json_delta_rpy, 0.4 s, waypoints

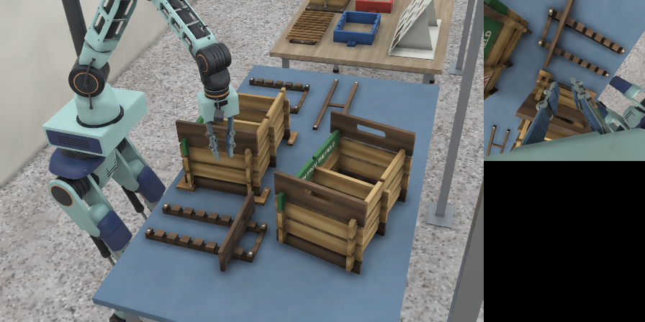R 499 -106 1033, -1 0 -100, -76 -65 1, 26. Base. Camera 1044 -1219 1944, -32 72 -61, 93 35 -7

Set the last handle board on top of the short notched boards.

{"arm": {"position": {"x": 42.8, "y": -42.8, "z": -55.4}, "rotation": {"roll": -0.7, "pitch": -1.0, "yaw": -24.8}}}
